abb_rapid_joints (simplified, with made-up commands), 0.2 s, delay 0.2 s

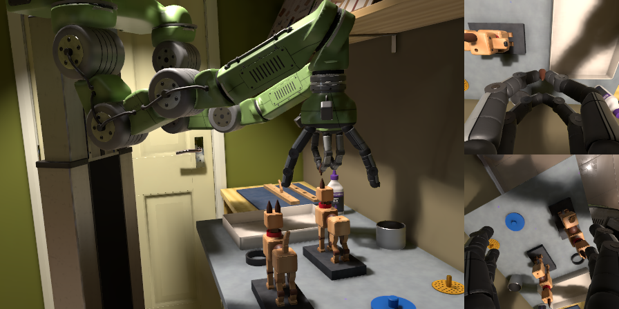R joints 4 22 77 15 117 152 -75, 598 -232 271, 0 0 -100, -99 -14 0, 126, tips 18 -74 147, 18 74 147, -18 74 147, -18 -74 147. L joints -5 -2 80 40 104 165 54, 534 162 217, 0 1 -100, -57 82 1, 4, tips 19 11 146, 18 -10 146, -18 -3 146, -18 7 146. Torso joints 675. Base. Camera 710 -972 436, -36 92 -16, 93 36 -5
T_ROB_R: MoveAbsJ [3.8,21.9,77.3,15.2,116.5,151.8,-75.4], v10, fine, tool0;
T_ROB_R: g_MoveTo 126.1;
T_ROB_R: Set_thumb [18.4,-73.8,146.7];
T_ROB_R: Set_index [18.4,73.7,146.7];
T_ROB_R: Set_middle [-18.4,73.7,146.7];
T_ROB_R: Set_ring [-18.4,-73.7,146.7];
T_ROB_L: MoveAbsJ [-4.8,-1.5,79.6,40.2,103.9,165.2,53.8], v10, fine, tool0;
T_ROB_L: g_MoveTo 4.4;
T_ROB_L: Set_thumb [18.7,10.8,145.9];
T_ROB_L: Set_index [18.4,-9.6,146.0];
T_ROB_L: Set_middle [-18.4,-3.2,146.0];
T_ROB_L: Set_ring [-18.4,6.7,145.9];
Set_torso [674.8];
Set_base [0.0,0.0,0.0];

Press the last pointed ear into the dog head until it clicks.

T_ROB_R: MoveAbsJ [3.8,21.8,77.4,15.2,116.5,151.9,-75.5], v10, fine, tool0;
T_ROB_L: MoveAbsJ [-14.3,13.4,65.4,39.7,104.6,164.8,63.7], v300, fine, tool0;
T_ROB_L: g_MoveTo 0.0;
T_ROB_L: Set_thumb [18.7,-7.4,136.5];
T_ROB_L: Set_index [18.4,15.4,131.6];
T_ROB_L: Set_middle [-18.4,22.9,129.2];
T_ROB_L: Set_ring [-18.4,-18.6,130.4];
Set_base [0.1,-0.1,0.0];
